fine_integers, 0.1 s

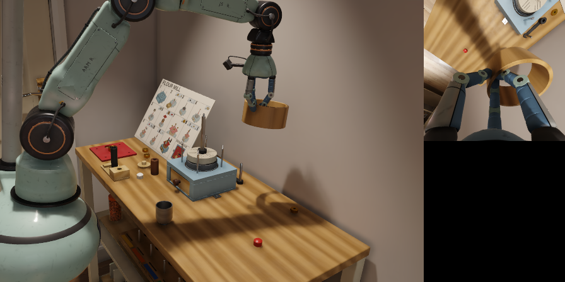R 515 -149 346, 1 0 -100, 96 27 1, 1, tips 0 -13 146, 5 4 146, -5 4 146. Base. Camera -203 -941 641, 54 76 -36, 82 -57 5
51483,-14942,34617,18877,25018,120,91,0,-1282,14565,500,392,14618,-483,388,14573,0,0,0

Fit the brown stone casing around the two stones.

49396,-10366,36518,19541,24316,487,2250,0,884,13232,-2168,-1223,12234,2069,-1189,12278,-7,11,0
